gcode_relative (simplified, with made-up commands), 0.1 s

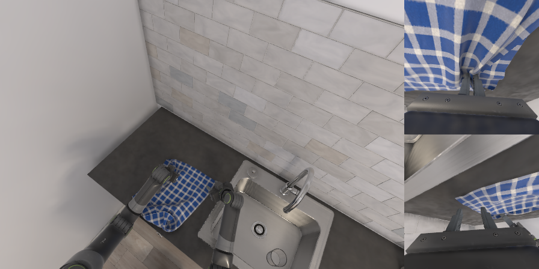R 695 99 229, 28 62 -73, -91 41 0, 43. L 644 324 188, 46 11 -88, -8 99 8, 7. Camera 313 -25 1267, 49 28 -83, 56 -83 6

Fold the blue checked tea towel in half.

T2 G91 G1 X0.1 Y-0.3 Z0.4 A0.0 B0.0 C0.0 S3.7
